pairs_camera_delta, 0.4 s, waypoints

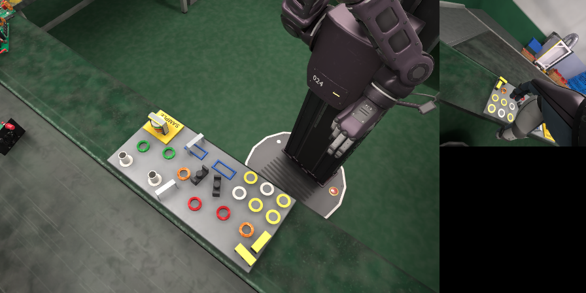R 289 -6 671, 0 48 88, -78 55 -30, 59, tips 13 3 105, 20 73 105, 5 77 105, -9 34 55, -18 32 50. Base. Camera 1617, 0 -48 -87

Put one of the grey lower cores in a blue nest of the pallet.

position x=-101 y=+33 z=+56 rotation rx=+0.1 ry=+9.7 rz=+17.8 grip=-22 thumb thumb_x=+0 thumb_y=+12 thumb_z=+0 index index_x=+0 index_y=-11 index_z=+0 middle middle_x=+0 middle_y=-14 middle_z=+0 ring ring_x=+0 ring_y=+0 ring_z=+0 little little_x=+0 little_y=+0 little_z=+0 | base forward=+0 left=+0 turn_left=+0.0
